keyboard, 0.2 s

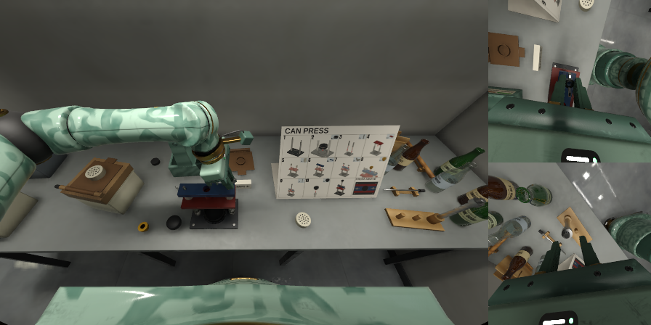R 708 415 218, -1 100 -1, -50 -1 -87, 38. L -41 400 250, 26 97 -1, -2 0 -100, 16. Base. Head 0 52. Camera 1427, 0 78 62, 100 0 0

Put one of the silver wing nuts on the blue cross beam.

L> a4 f10 w2 x16
